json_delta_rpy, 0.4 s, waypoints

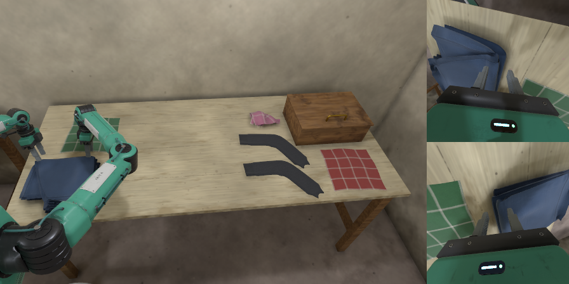R 690 -170 81, -27 14 -95, -96 0 27, 43. L 686 54 81, -26 -15 -95, 96 0 -27, 43. Base. Camera -281 -624 1169, 67 -10 -74, -11 -99 3

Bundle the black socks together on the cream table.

{"right": {"position": {"x": 1.2, "y": -0.2, "z": 1.0}, "rotation": {"roll": 0.3, "pitch": -0.4, "yaw": 0.0}, "grip": 0.42}, "left": {"position": {"x": 1.2, "y": 0.3, "z": 0.4}, "rotation": {"roll": -0.3, "pitch": 0.0, "yaw": 0.0}, "grip": 0.42}, "base": {"forward": 0.0, "left": -0.1, "turn_left": 0.0}}
